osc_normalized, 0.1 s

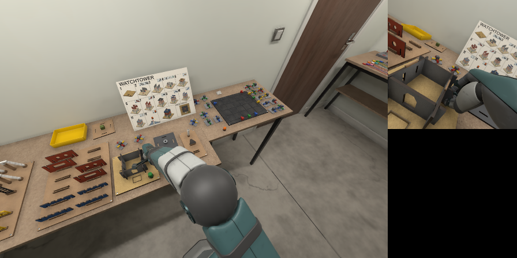R 29 689 29, -23 13 -97, 30 95 6, 0, tips 16 40 124, 24 52 125, 7 53 125. Base. Head 52 50. Camera -13 234 732, 39 51 -77, 79 -61 0

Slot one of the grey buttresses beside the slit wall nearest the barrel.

[0.000, 0.000, 0.000, 0.000, 0.000, 0.000, 1.00, 0.000, 0.000, 0.000, 0.000, 0.000, 0.000, 0.000, 0.000, 0.000, 0.000, 0.000, 0.000, 0.000, 0.000]
